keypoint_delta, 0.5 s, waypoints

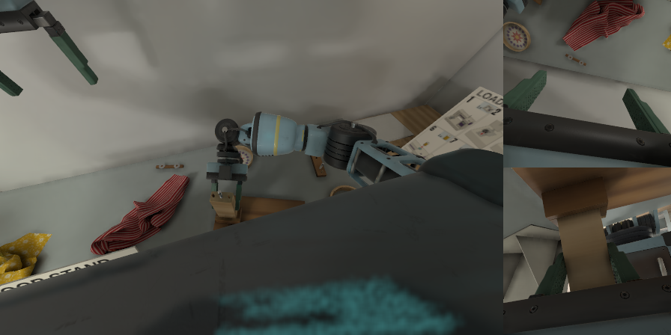R -74 467 172, -6 54 -84, 100 -1 -7, 56. L -346 162 282, 0 100 0, -96 0 -28, 110. Base. Head -16 57. Camera 578, 0 84 54, 100 0 0

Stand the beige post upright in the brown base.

R500513500515503500485503502 L500500500500500500500500500 B500500500
